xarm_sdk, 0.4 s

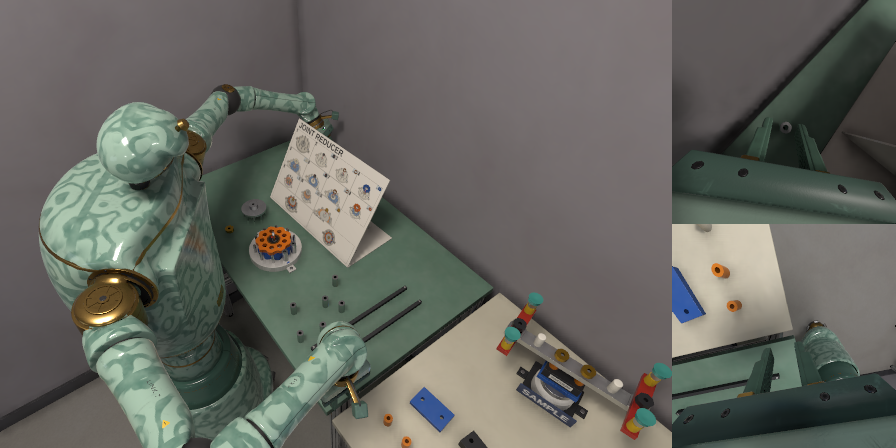R 468 -281 115, 0 0 -100, -81 -59 0, 30. L 440 650 68, 46 -19 -87, -39 -92 0, 33. Base. Camera 463 -648 1002, -1 71 -71, 100 0 0
right.set_servo_cartesian([468.0, -281.2, 114.9, 179.8, 0.0, -54.0])
right.set_gripper_position(232)
left.set_servo_cartesian([440.3, 649.7, 67.9, -180.0, -29.8, -23.1])
left.set_gripper_position(252)
base.move(0.0, 0.0, 0.0)

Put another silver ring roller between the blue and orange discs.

right.set_servo_cartesian([468.2, -281.3, 114.8, 179.8, 0.0, -54.0])
left.set_servo_cartesian([439.5, 644.2, 31.6, -180.0, -29.8, -22.7])
base.move(0.0, 0.1, 0.0)
